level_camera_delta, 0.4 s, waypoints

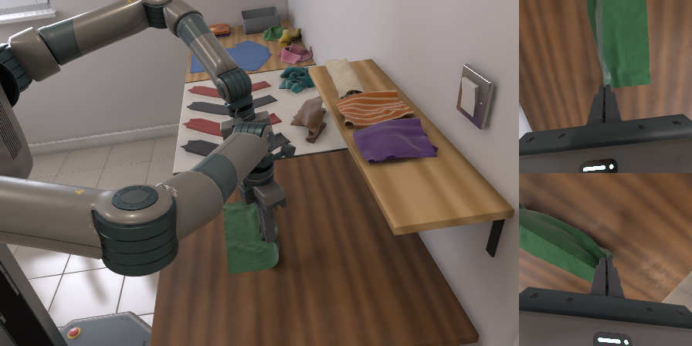R -53 673 728, 3 100 1, 48 0 -88, 2. L -74 655 961, 13 99 -4, -99 12 -9, 2. Base. Camera 1528, -6 56 82, 99 11 0

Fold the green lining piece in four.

R475507499502500497498 L468509499501500487498 B500500500
